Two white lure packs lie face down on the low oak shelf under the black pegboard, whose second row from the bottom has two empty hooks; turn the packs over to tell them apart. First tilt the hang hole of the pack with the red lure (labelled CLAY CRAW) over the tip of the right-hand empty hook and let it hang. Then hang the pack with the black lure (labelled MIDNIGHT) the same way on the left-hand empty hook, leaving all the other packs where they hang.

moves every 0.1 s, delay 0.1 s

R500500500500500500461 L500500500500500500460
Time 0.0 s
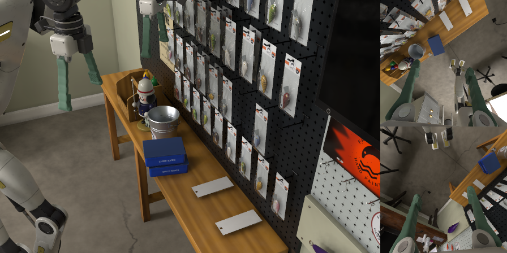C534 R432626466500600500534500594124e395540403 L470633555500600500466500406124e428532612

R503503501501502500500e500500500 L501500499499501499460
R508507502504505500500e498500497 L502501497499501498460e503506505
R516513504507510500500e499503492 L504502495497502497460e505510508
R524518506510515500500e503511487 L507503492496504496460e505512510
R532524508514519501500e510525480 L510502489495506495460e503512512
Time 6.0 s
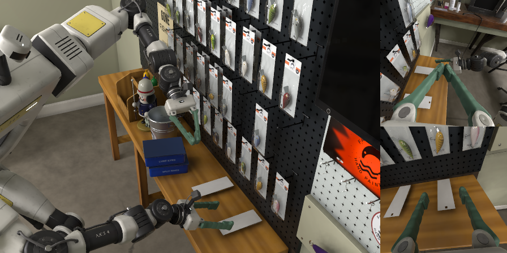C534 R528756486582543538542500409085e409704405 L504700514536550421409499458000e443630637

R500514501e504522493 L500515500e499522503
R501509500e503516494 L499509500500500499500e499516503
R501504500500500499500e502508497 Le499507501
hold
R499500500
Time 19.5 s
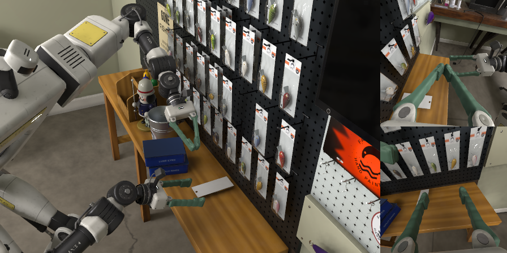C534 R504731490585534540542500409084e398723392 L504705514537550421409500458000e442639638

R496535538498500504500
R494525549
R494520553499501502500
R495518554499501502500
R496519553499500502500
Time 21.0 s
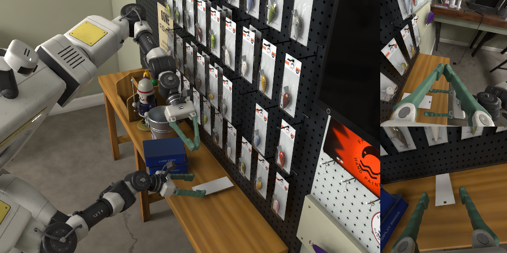C534 R506763532582542538542500409084e403727434 L504705514537550421409500458000e442639638

R508510503
R508511503
R506511503
R505509502
R503505502
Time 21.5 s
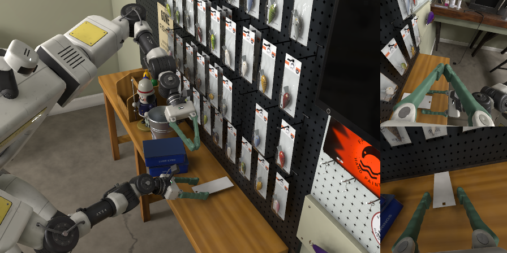C534 R510768533582542538542500409072e404726438 L504705514537550421409500458000e442639638

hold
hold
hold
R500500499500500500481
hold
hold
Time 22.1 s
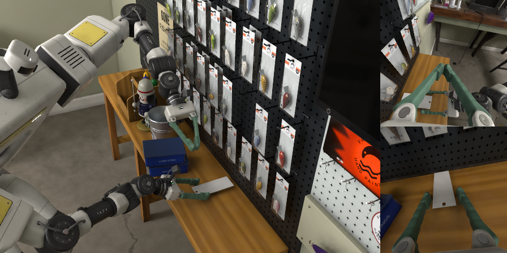C534 R511769534582542538542500409067e404726440 L504705514537550421409500458000e442639638

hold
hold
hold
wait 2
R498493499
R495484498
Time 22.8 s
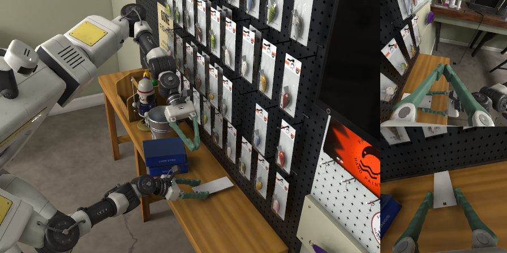C534 R511769534582542538542500409057e404726440 L504705514537550421409500458000e442639638

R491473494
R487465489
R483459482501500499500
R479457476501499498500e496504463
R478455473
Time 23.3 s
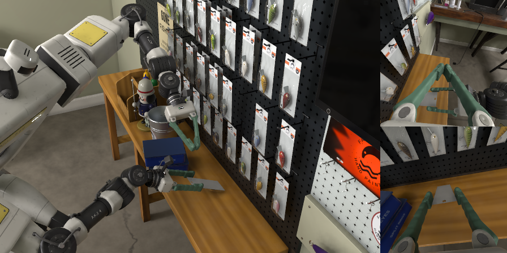C534 R504752528583541538542501409060e404726428 L504705514537550421409500458000e442639638

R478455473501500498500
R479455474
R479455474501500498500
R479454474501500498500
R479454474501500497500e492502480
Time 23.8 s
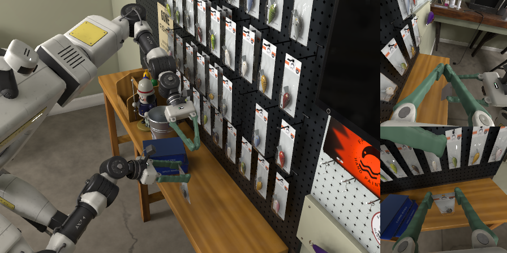C534 R494731515584538539542500409060e402726411 L504705514537550421409500458000e442639638

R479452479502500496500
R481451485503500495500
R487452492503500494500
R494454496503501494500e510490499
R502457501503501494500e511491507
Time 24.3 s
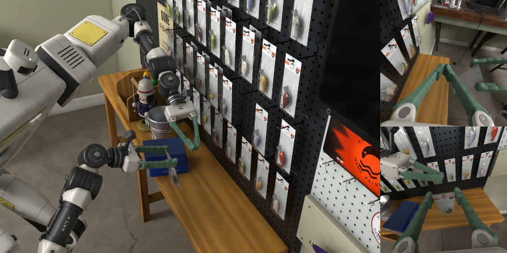C534 R483703505586529541543501410057e401725403 L504705514537550421409500458000e442639638

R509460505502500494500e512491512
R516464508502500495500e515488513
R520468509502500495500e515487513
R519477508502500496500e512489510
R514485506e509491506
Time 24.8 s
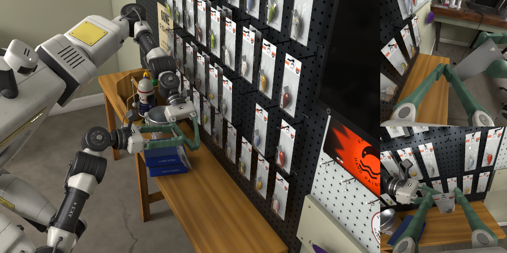C534 R489685507589520541542500409057e407720410 L504705514537550421409500458000e442639638

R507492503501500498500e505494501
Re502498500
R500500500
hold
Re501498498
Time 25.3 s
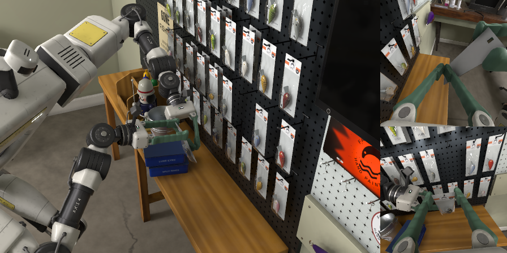C534 R493681509589517542542500409057e410718411 L504705514537550421409500458000e442639638

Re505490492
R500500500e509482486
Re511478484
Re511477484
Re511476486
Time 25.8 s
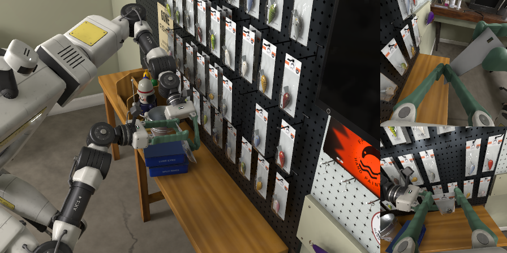C534 R493681509589517541542500409057e413711406 L504705514537550421409500458000e442639638

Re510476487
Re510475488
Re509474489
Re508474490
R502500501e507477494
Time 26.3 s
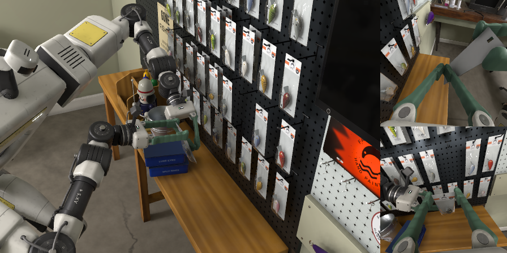C534 R493681509589517541542500409057e419697399 L504705514537550421409500458000e442639638

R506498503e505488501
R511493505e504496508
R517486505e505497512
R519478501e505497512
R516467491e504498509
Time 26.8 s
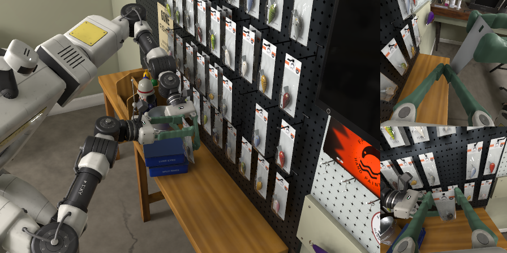C534 R498677511589518541542500409058e422691400 L504705514537550421409500458000e442639638

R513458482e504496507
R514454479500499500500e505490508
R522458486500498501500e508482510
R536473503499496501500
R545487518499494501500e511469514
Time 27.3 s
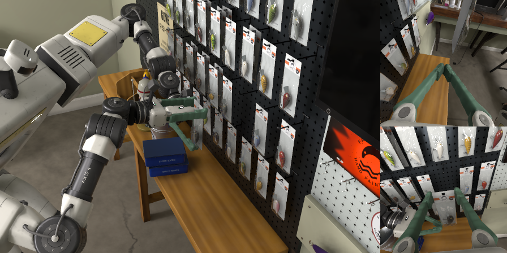C534 R508656504588518544544501410057e424686405 L504705514537550421409500458000e442639638

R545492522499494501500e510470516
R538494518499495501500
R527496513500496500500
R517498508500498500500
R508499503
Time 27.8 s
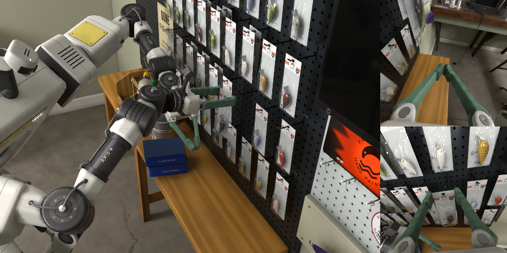C534 R528653513583521552553501415057e429673413 L504705514537550421409500458000e442639638

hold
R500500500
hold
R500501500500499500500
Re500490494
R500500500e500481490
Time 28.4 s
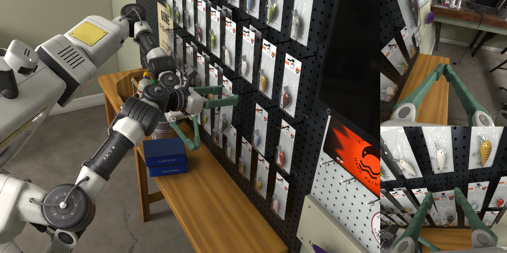C534 R529653514583521552553500415057e429672414 L504705514537550421409500458000e442639638

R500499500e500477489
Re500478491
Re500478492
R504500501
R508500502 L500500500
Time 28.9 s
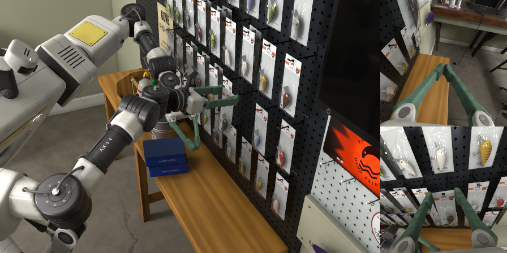C534 R529653514583521552553500415057e429661409 L504705514537550421409500458000e442639638

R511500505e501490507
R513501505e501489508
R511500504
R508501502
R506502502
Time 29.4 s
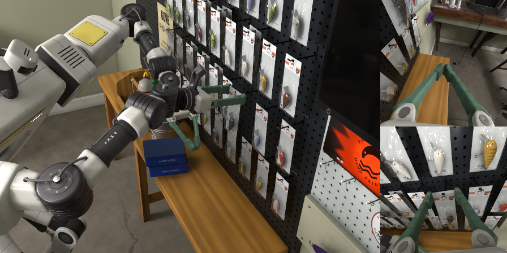C534 R535653516583521552553500415057e430657413 L504705514537550421409500458000e442639638

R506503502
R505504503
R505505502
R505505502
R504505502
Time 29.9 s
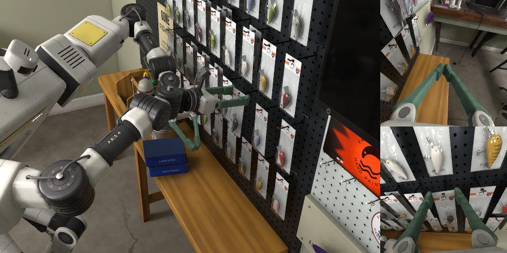C534 R538655517583521552553500415057e430657416 L504705514537550421409500458000e442639638

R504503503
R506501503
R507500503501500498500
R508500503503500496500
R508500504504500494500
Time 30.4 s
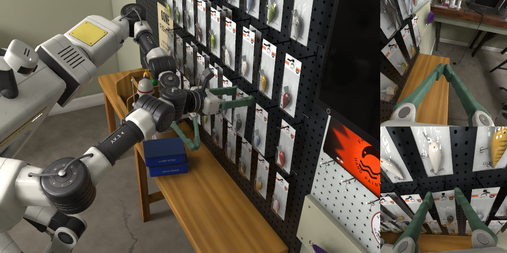C534 R541656518583519552553500415057e431658418 L504705514537550421409500458000e442639638

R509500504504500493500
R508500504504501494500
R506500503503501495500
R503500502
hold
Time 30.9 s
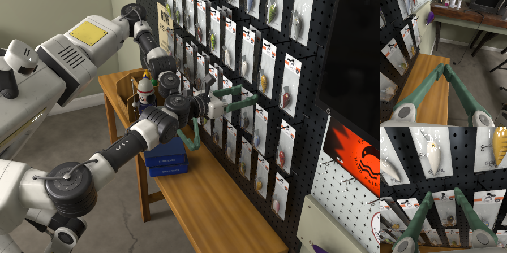C534 R545656520585508553553500415057e431663421 L504705514537550421409500458000e442639638

hold
R500500499500500500518
hold
hold
hold
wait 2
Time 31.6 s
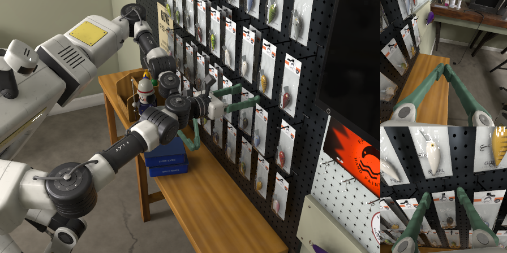C534 R545656520585507553553500415075e431663421 L504705514537550421409500458000e442639638

R499500500 L500500500500500500540
R495500498 L498499501500500500540
R489500495 L495497503500500500540
R479500491 L492495505500500500540
R471500487500499500540 L489494506500500500540
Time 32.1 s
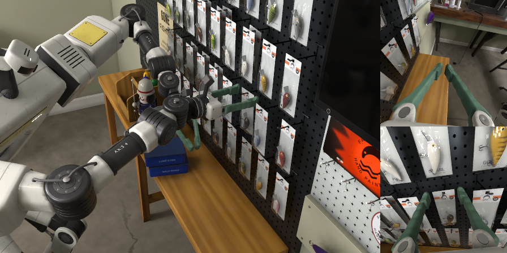C534 R543656519585507553553500415075e430664418 L503705514537550421409500458013e441639639

R463499483500499500540 L486492508500500500540
R458500481500500500540 L484491509500500500540
R459500482500500500540 L484491509500500500538
R465500484500500500534 L486493508
R474500488 L490495506
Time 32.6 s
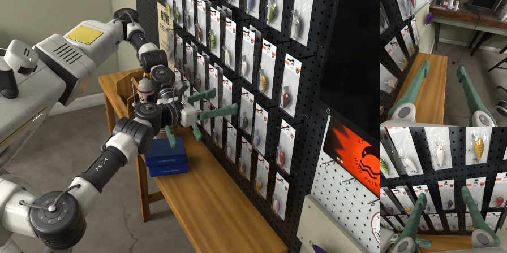C534 R524656510585507553553500415104e427668400 L495700519537549421409500457084e433646646

R483500493 L494497504
R491500497
L499500500
hold
hold
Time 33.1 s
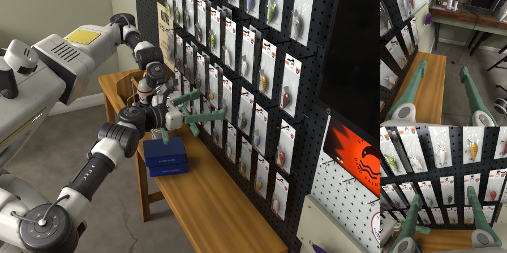C534 R515656507585507553553500415124e424670394 L492699520537550421409500458093e429651649

R500500500
hold
hold
hold
hold
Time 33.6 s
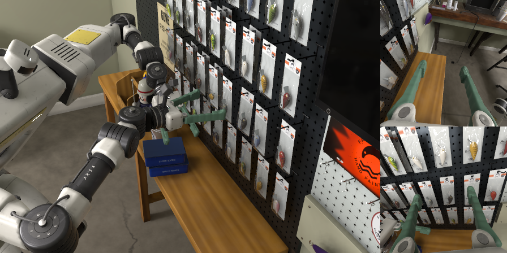C534 R515656507585507553553500415124e424670394 L492699520537550421409500458093e429651649

hold
hold
hold
hold
hold
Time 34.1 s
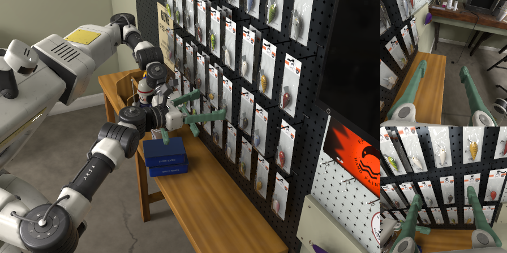C534 R515656507585507553553500415124e424670394 L492699520537550421409500458093e429651649

hold
hold
hold
hold
hold
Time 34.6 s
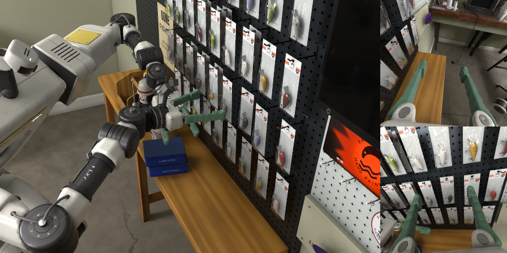C534 R515656507585507553553500415124e424670394 L492699520537550421409500458093e429651649

hold
hold
hold
hold
hold
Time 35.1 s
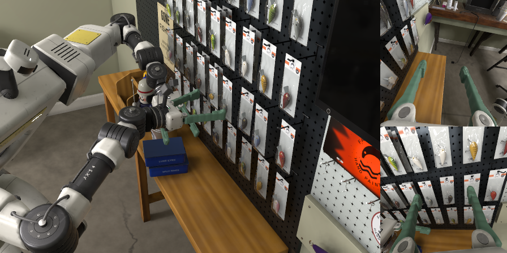C534 R515656507585507553553500415124e424670394 L492699520537550421409500458093e429651649

hold
hold
hold
hold
hold
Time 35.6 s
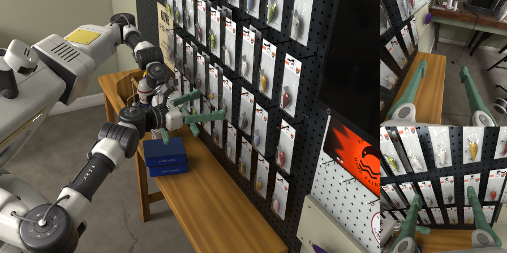C534 R515656507585507553553500415124e424670394 L492699520537550421409500458093e429651649

done
